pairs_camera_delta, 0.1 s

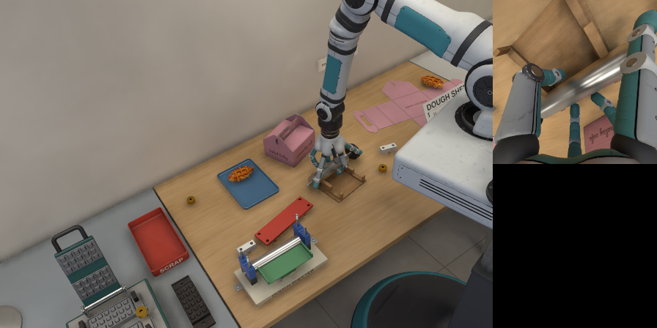R 293 7 1460, 14 72 68, -63 -47 62, 58, tips 0 -37 147, 109 -36 133, 22 30 147, -22 30 147, -112 -36 130. Base. Camera 1846, -13 -72 -69

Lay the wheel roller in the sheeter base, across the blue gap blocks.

position x=+0 y=+1 z=+0 grip=-8 thumb thumb_x=+0 thumb_y=+6 thumb_z=+0 index index_x=+3 index_y=-1 index_z=-4 middle middle_x=-3 middle_y=-4 middle_z=+0 ring ring_x=+3 ring_y=-5 ring_z=+0 little little_x=-1 little_y=-1 little_z=-1 | base forward=+0 left=+0 turn_left=+0.0
